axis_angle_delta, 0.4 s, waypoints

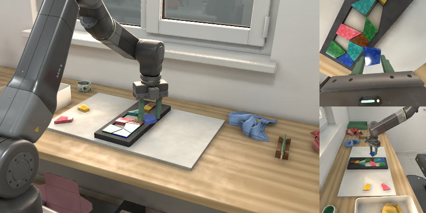R 633 -30 81, 0 0 -100, 73 -68 0, 46. Base. Camera -330 -565 605, 81 42 -41, 47 -88 3

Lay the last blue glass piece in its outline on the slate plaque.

position: 2.7 6.3 -0.1; rotation: 0.00 0.00 1.00 37.1; gripper: 3.6
